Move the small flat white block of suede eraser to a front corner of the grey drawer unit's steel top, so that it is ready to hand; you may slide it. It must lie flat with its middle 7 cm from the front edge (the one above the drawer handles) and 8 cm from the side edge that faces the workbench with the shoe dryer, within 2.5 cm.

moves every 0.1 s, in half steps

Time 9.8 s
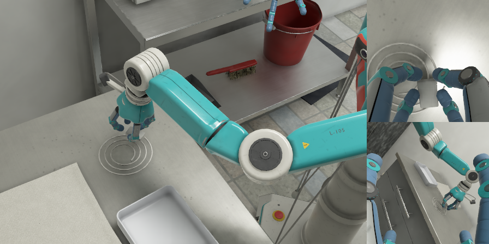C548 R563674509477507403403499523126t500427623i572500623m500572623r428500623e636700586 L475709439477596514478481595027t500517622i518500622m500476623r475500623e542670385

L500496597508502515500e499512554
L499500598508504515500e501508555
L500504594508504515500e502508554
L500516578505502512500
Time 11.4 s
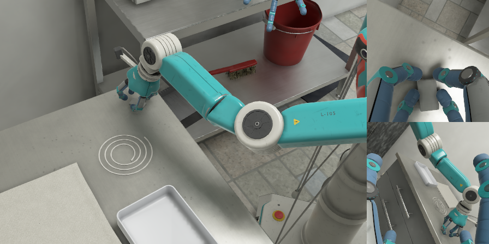C548 R563674509477507403403498523126t500427623i572500623m500572623r428500623e636700586 L474718469465591522483471594029t500518622i519500622m500476623r476500623e544674405

Lt500514501i513500501m500492500r492500500
Lm500491501r491500501
Lm500491501r491500501
Lm500491501
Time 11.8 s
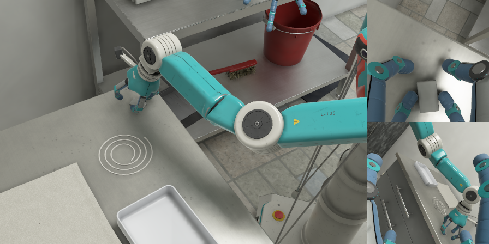C548 R563674509477507403403498523126t500427623i572500623m500572623r428500623e636700586 L474718469464591522483470594047t500532623i531500623m500472622r471500622e544674405

Lm500491501r492500501
L503498497r492500501
L504488495m500492502r492500502
L513468490
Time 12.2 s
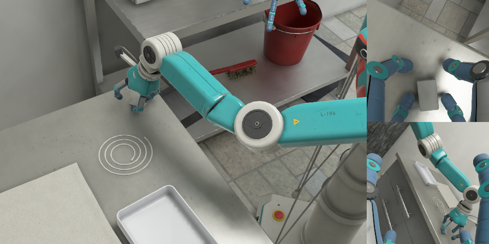C548 R563674509477507403403499523126t500427623i572500623m500572623r428500623e636700586 L474717469465591522483471594054t500532623i532500623m500465623r465500623e544674405

L526440485m500499501r498500501
L538428477m500504500r503500500
L547428472m500505499r505500499
L543440473e501500459
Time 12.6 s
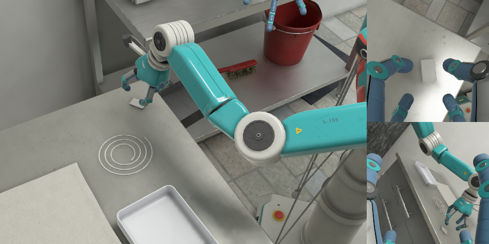C548 R563674509477507403403499522126t500427623i572500623m500572623r428500623e636700586 L482704464464591522483471594054t500532623i532500623m500465624r465500624e542672395

L532454480e501500474
L520470488
L509484495
hold
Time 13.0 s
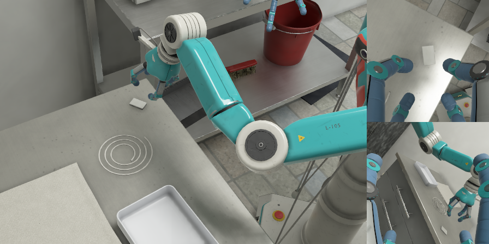C548 R563674509477507403403499523126t500427623i572500623m500572623r428500623e636700586 L486697461465591522483471594052t500532623i532500623m500467623r467500623e542672391

hold
hold
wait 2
L502496501
hold
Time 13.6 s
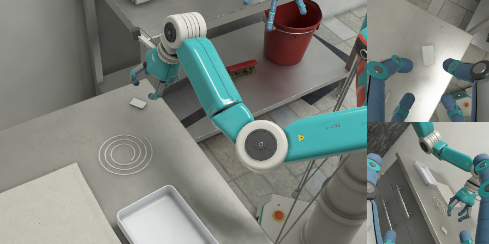C548 R563674509477507403403499523126t500427623i572500623m500572623r428500623e636700586 L486697461465591522483471594052t500532623i532500623m500467623r467500623e542672392

hold
hold
hold
hold
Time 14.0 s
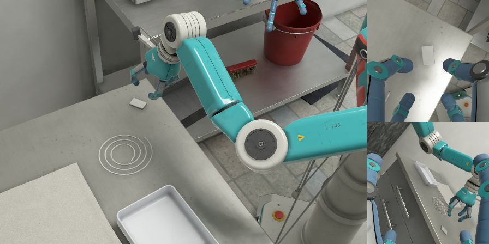C548 R563674509477507403403499523126t500427623i572500623m500572623r428500623e636700586 L486697461465591522483471594052t500532623i532500623m500467623r467500623e542672392

hold
hold
hold
hold
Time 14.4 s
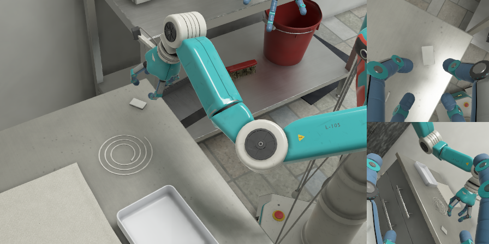C548 R563674509477507403403499523126t500427623i572500623m500572623r428500623e636700586 L486697461465591522483471594052t500532623i532500623m500467623r467500623e542672392

done
